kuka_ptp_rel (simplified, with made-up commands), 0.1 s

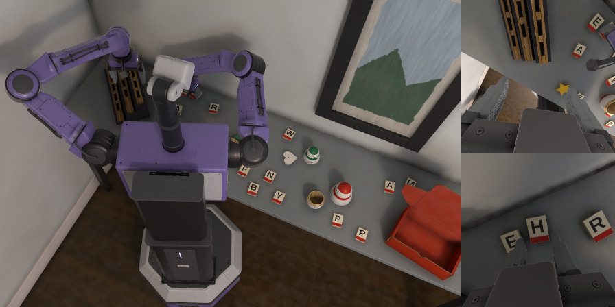R joints 112 1 49 86 85 68 -87, 521 -9 46, 20 -14 -97, -58 -82 0, 43. L joints 152 51 46 120 -25 -99 83, 405 207 272, 0 0 -100, 0 -100 0, 94. Torso joints 676. Base. Camera -619 -165 1595, 48 -1 -88, 2 -100 2

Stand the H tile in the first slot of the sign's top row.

R: PTP_REL {A1 -0.77, A2 -0.16, A3 -0.34, A4 -0.41, A5 -0.35, A6 -0.50, A7 0.30}
